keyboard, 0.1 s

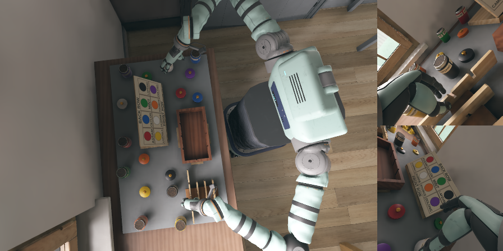R -65 937 397, 0 100 0, -81 0 -58, 81, tips 13 -10 103, 18 89 104, 3 90 105. L 6 1043 -184, 0 100 0, 99 0 12, 17, tips 13 -24 105, 18 -54 105, 4 -54 105. Base. Camera 1105, 0 99 14, 100 0 0

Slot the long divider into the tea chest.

L> f3
